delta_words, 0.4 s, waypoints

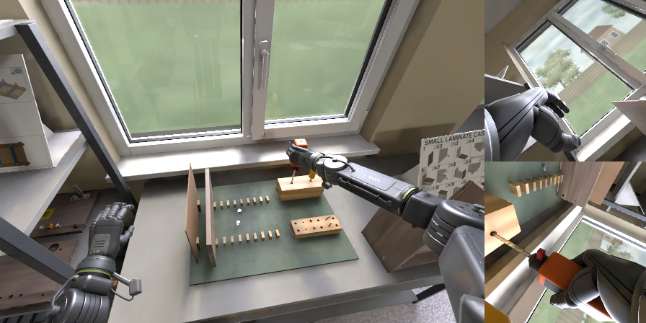R 211 507 609, 14 34 93, -99 5 14, 28, tips 13 16 106, 22 66 109, 4 48 100, -10 47 98, -28 70 93. L -282 450 284, -6 57 82, 4 82 -57, 40, tips 13 -12 104, 18 -66 105, 3 -65 105, -11 -66 102, -23 -68 91. Base. Head -9 42. Camera 1474, 0 67 74, 100 0 0

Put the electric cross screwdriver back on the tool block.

R left 1 down 6 near 1 close 15t498525496i499485499m499487492r501489495l499500499 L right 0t500500500m499500500r500500500l500500500 B500500500
